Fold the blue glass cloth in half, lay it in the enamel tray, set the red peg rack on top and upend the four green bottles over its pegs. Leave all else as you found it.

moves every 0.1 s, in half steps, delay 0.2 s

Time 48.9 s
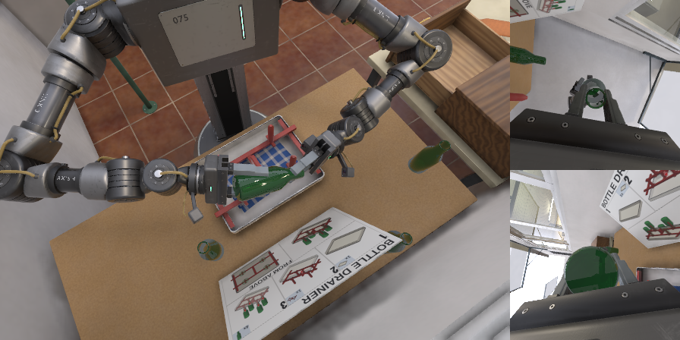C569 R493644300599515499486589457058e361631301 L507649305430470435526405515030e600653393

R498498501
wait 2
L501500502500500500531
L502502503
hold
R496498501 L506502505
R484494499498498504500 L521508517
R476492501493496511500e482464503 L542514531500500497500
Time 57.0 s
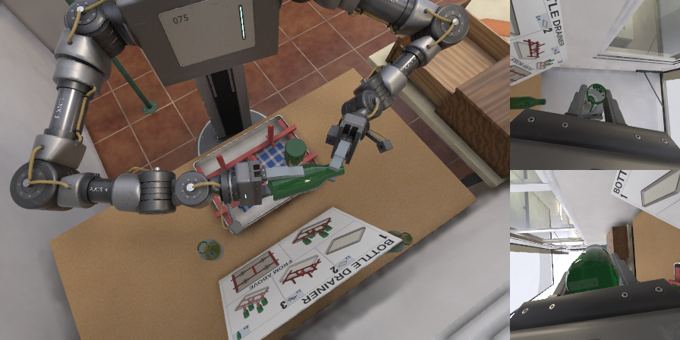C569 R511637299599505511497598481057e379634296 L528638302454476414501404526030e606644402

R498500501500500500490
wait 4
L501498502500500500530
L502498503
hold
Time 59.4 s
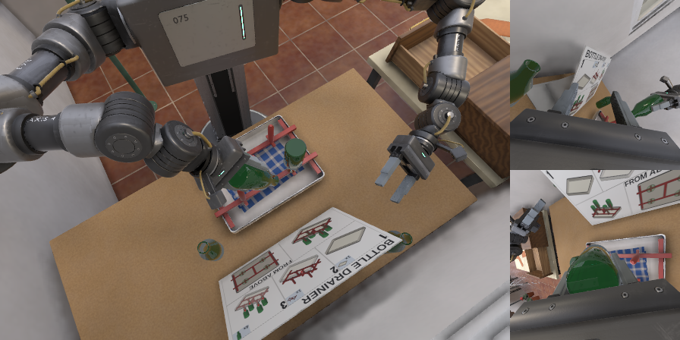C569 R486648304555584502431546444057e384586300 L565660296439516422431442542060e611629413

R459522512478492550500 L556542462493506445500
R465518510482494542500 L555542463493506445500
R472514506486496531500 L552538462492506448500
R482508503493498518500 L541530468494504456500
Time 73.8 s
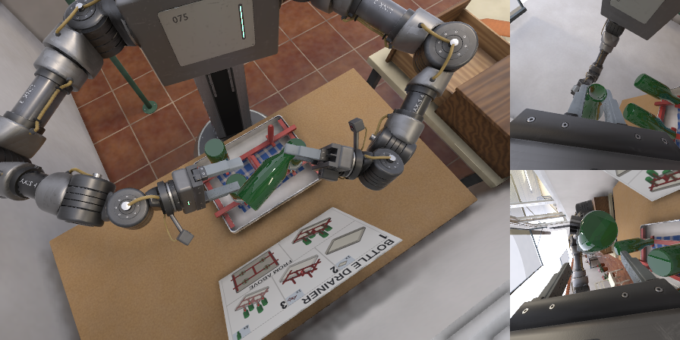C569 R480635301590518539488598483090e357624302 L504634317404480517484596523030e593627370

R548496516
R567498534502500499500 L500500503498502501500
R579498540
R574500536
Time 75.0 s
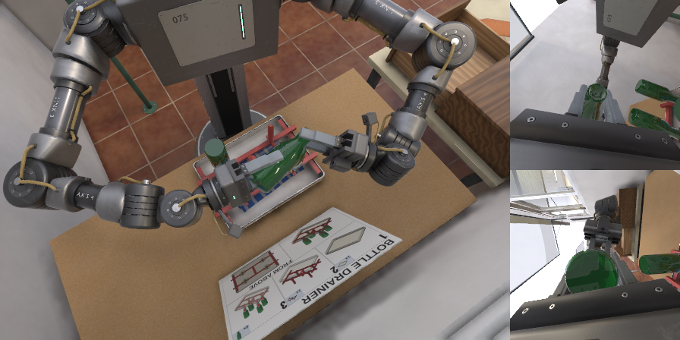C569 R502632307590501543506599486056e376633297 L510632323406476523479597513030e595631373

R499500498500500500490
hold
R500500500
hold
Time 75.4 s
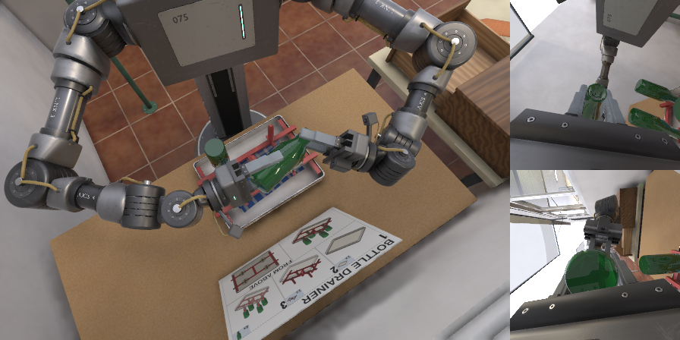C569 R502632307590500544506599487056e376634297 L510632323406476523479597514030e595631373

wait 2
L500498500498500501530
L503498500
L504500499
R497498500498500501500 L507502499
R484498492494500505500 L522506498
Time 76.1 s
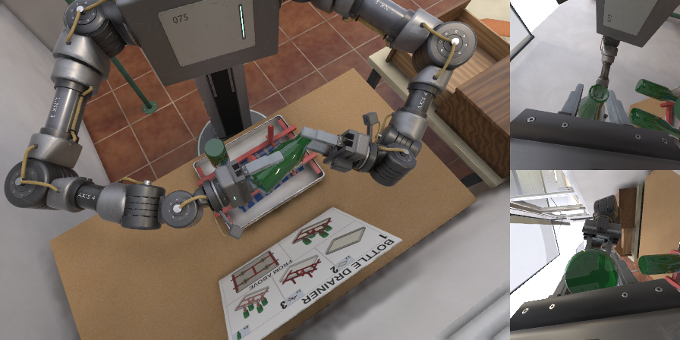C569 R502633307590501543506599486056e376634297 L511632323406476523479597513050e595631373

R471500492486498508500 L543510500
R476508518471492515500e483436498 L572516508
R490514553459486522500 L592518517
R502518574452484527500 L602518530
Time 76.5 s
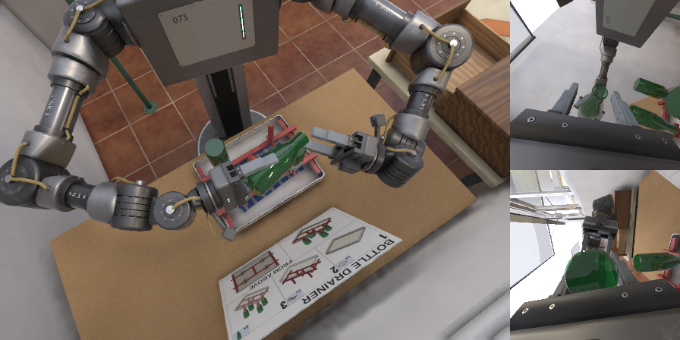C569 R498633306590507544502598480056e373631297 L517634322406476523478597513060e595634375

R506522579450484531500 L597516541
R502524577452484530500 L573512539
R498524572451484528500 L548508529
R495526569451484528500 L523502513
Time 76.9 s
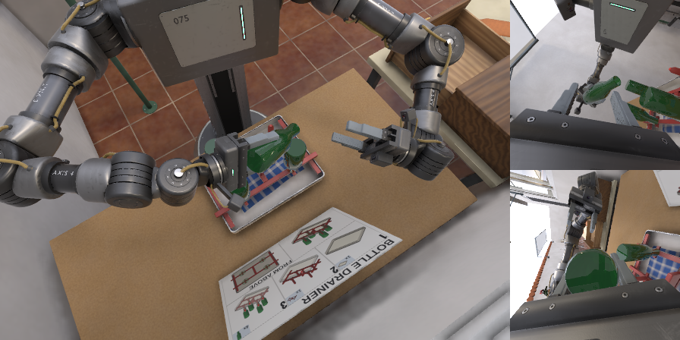C569 R498637320581538546488585449056e376613296 L536637328406476523478597513060e599644385

R497526568451484528500
R500528568451484528500
R500528568451484528500
R498530570452484530500e608392548
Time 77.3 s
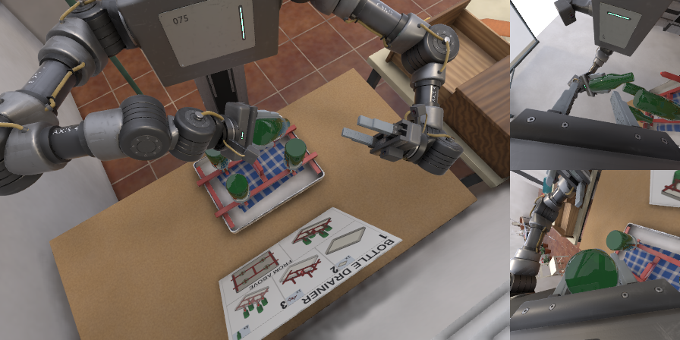C569 R498643334566566535481560422056e388595297 L540638331406476523478597513060e600648390

R498530570452484530500
R499530567451486528500
R498530562452486527500
R498524550462488522500
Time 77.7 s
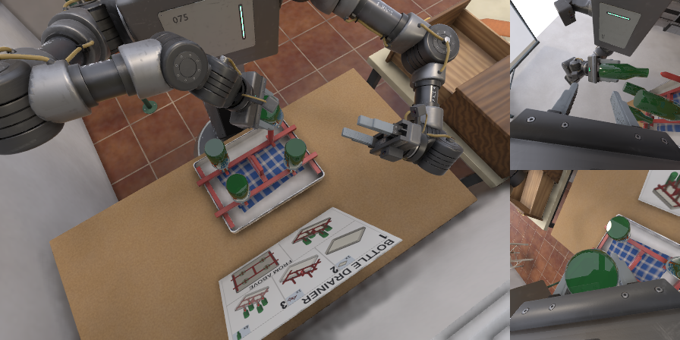C569 R498649347548586516482527405056e408574306 L540638331406476523478597513060e600648390

R497516535472492516500
R498508517486496508500
hold
L499500498
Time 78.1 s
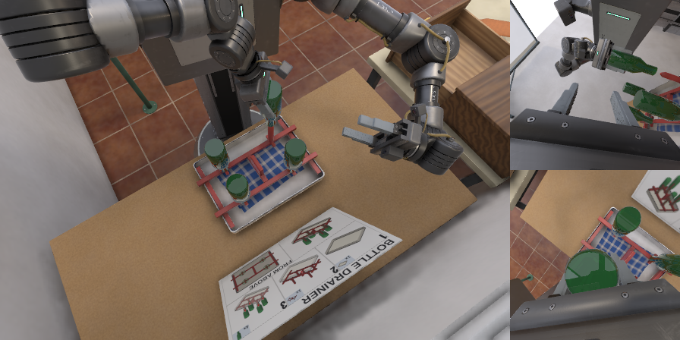C569 R498654356534594496487500401056e430561322 L541638331406476523478597513060e600648390

hold
hold
R500498503
R500502503
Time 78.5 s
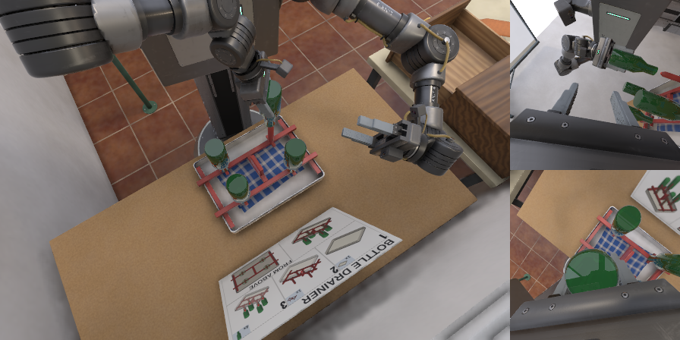C569 R497654356534594496487500401056e432561324 L540638331406476523478597513060e600648390

R501514502
R501530502
R501546502499498498500
R500556500
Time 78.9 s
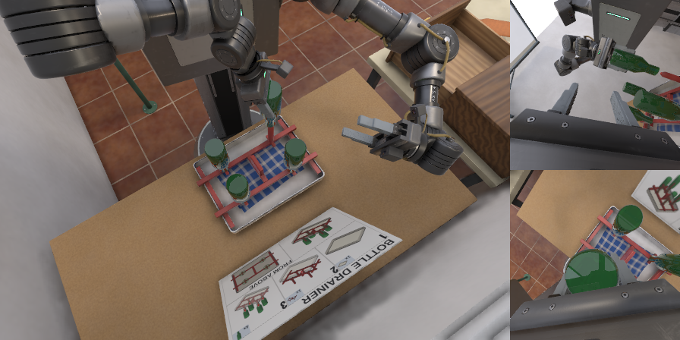C569 R498656356534594496487500401056e432561324 L540638331406476523478597513060e600648390

R500570500
R498580501e540554487
R498580501e538554491
R498570501
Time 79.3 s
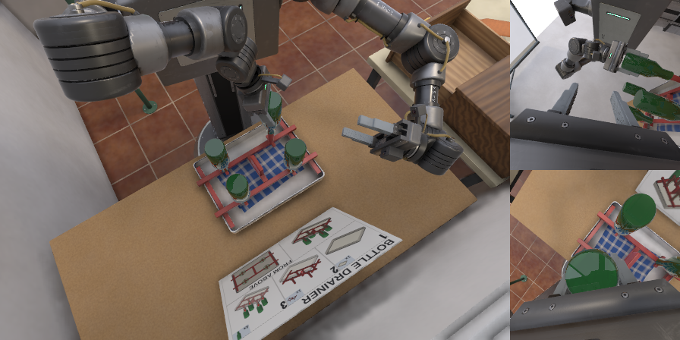C569 R498668356535594496488500401056e438569321 L540638331406476523478597513060e600648390

R499552498
R497536500500500500522
R497520500
R498508501 L498500501
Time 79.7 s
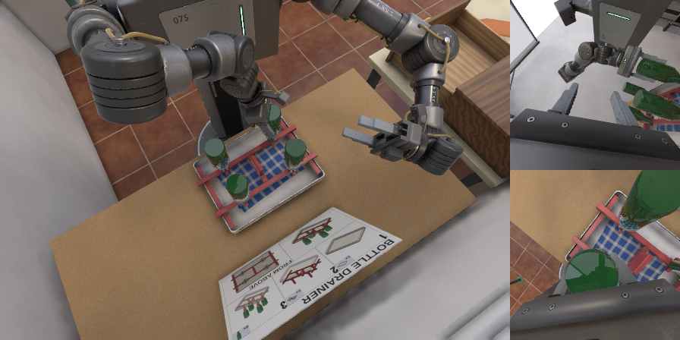C569 R498681356535594496488500401056e445579319 L541638331406476523478597513060e600648390

hold
hold
hold
hold
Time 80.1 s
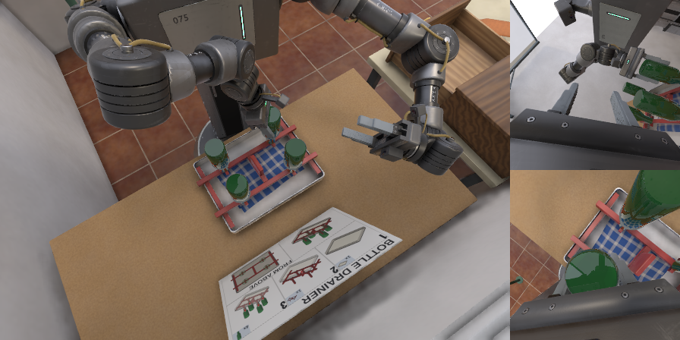C569 R498683356535594496488500401060e446582318 L540638331406476523478597513060e600648390

hold
hold
hold
R496480501
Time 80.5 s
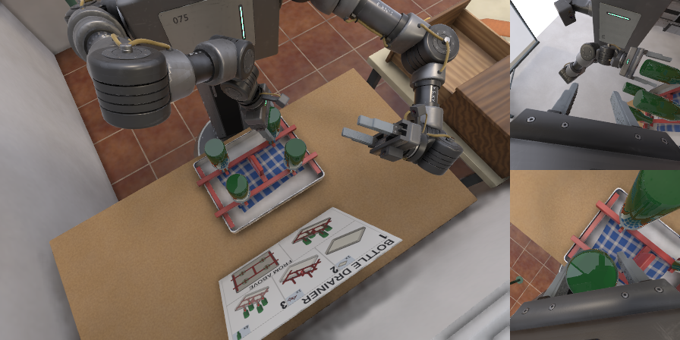C569 R498683356535594496488500401078e446582318 L540638331406476523478597513060e600648390

R488456501
R481426502
R477406503
R475392504e433410521
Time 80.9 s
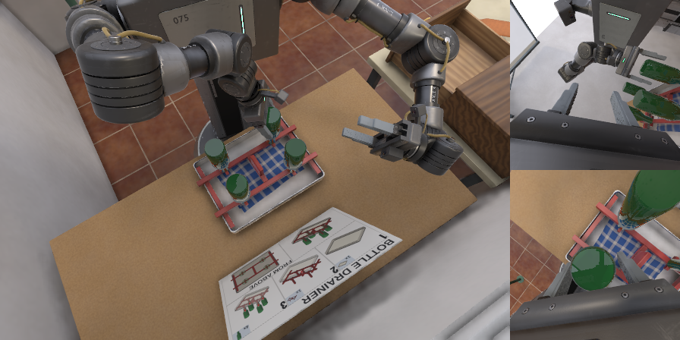C569 R497678357535594496488500401078e444579319 L541638331406476523478597513060e600648390

R475388504501502502500
R477390503
R481396502
R486420501
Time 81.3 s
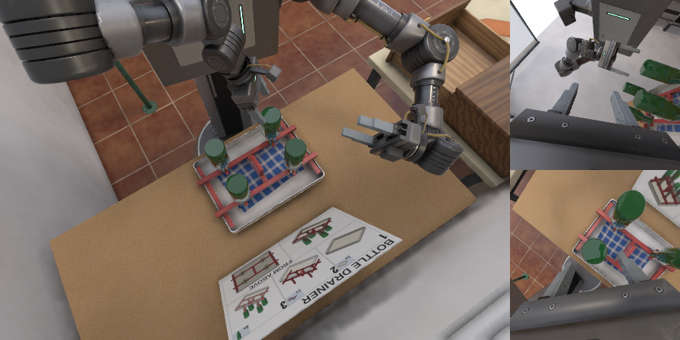C569 R492656357534594495487500401078e431562322 L540638331406476523478597513060e600648390

R491444502
R496472501
hold
hold
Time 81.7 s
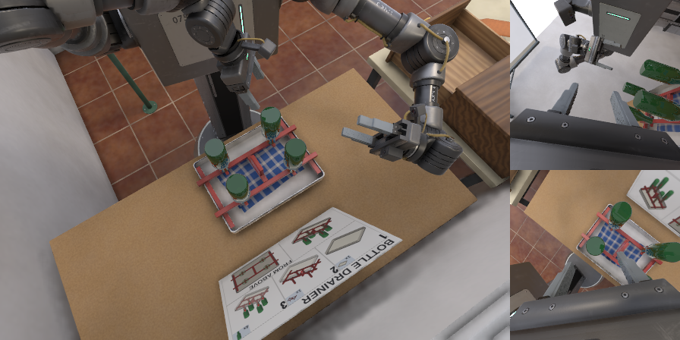C569 R489641358534594496487500401078e420553326 L540638331406476523478597513060e600648390

R500500500
hold
hold
hold
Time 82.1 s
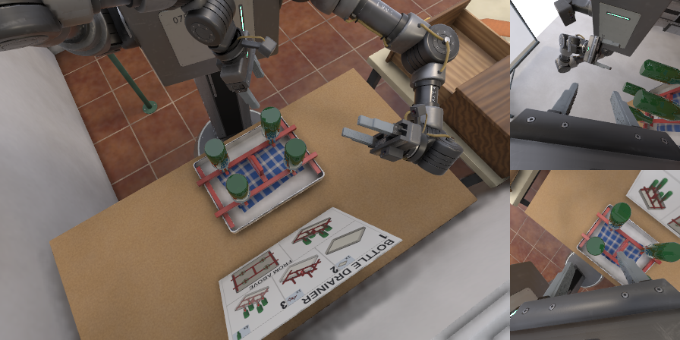C569 R489641358534594496487500401078e419552326 L540638331406476523478597513060e600648390

hold
hold
hold
hold
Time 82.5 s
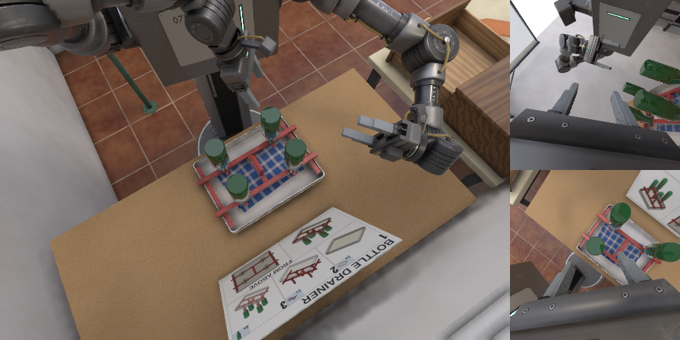C569 R489641358534594496487500401078e419552326 L540638331406476523478597513060e600648390

hold
hold
hold
hold
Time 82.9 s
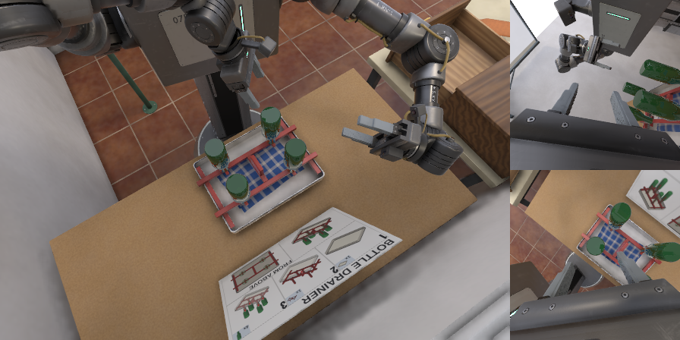C569 R489641358534594496487500401078e419552326 L540638331406476523478597513060e600648390

done
